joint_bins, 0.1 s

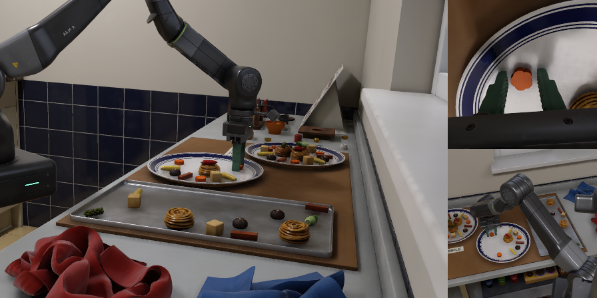R joints -61 60 64 0 56 39, 413 514 26, 0 0 -100, 39 -92 0, 35. Torso joints 476. Base. Camera 1138 -518 356, -59 78 -22, 79 61 6

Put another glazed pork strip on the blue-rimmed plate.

128 126 128 128 130 128 80 128 128 128 128
